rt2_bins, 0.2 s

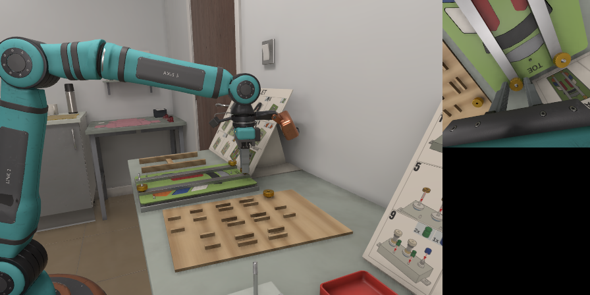R 650 -374 53, 0 0 -100, 57 82 0, 32. Camera 112 -980 310, 58 78 -24, 79 -61 -4

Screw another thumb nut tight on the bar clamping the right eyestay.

0 128 128 128 128 128 88 207
